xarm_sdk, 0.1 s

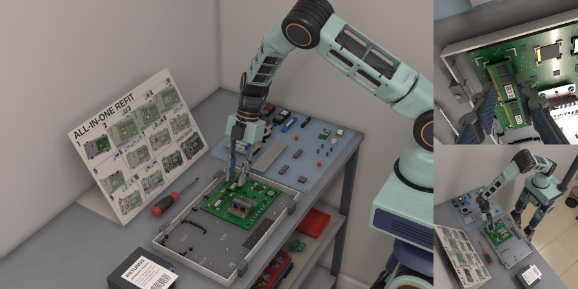R 532 51 46, 0 34 -94, -100 0 0, 29. Base. Camera -136 1072 1077, 47 -65 -60, -83 -56 -3
arm.set_servo_cartesian([532.3, 50.7, 45.9, 179.9, 20.0, -89.9])
arm.set_gripper_position(178)
base.move(0.0, 0.0, 0.0)

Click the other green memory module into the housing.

arm.set_servo_cartesian([532.4, 50.7, 39.2, 180.0, 20.1, -89.8])
arm.set_gripper_position(81)
